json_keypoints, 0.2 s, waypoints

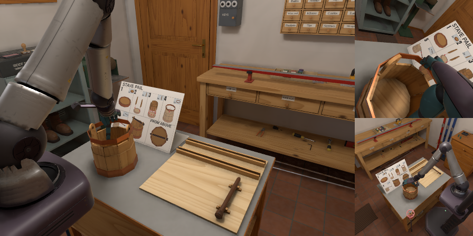R 479 250 172, 1 0 -100, 71 70 0, 96, tips 15 -29 112, 21 130 107, 4 130 108, -12 131 104, -31 125 83. Base. Camera -78 -475 669, 74 49 -46, 54 -84 -3
{"arm": {"points": [478.4, 249.5, 292.4, 437.6, 209.0, 172.1, 520.5, 290.2, 172.7], "thumb": [15.3, -29.0, 111.6], "index": [21.1, 130.3, 106.6], "middle": [4.2, 129.7, 108.4], "ring": [-12.2, 130.8, 104.3], "little": [-30.8, 125.4, 82.9]}, "base": [0.0, 0.0, 0.000]}

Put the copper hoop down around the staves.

{"arm": {"points": [478.2, 248.8, 279.7, 437.5, 208.6, 159.3, 520.5, 289.7, 160.0], "thumb": [25.3, -57.0, 79.6], "index": [22.1, 136.4, 101.8], "middle": [1.2, 151.7, 93.4], "ring": [-14.3, 143.2, 93.8], "little": [-30.5, 125.5, 82.9]}, "base": [0.1, 0.2, 0.000]}
